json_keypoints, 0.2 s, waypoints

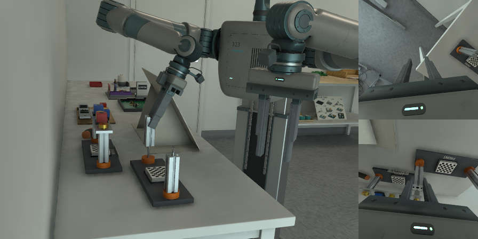R 557 -119 146, 34 -26 -90, 60 80 -1, 29. L 721 336 201, -1 0 -100, 9 -100 0, 44. Base. Camera 1401 563 427, -80 -55 -24, -57 82 5
{"right": {"points": [516.1, -87.6, 255.0, 541.9, -138.6, 146.7, 571.3, -99.0, 146.3]}, "left": {"points": [721.4, 336.9, 320.6, 723.5, 304.4, 200.8, 717.7, 368.3, 200.5]}, "base": [0.0, 0.0, 0.000]}

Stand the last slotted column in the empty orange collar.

{"right": {"points": [515.4, -87.4, 220.9, 544.4, -134.2, 112.5, 567.8, -102.7, 112.2]}, "left": {"points": [721.3, 337.0, 320.6, 723.4, 304.7, 200.7, 717.6, 368.5, 200.6]}, "base": [0.2, 0.1, 0.000]}
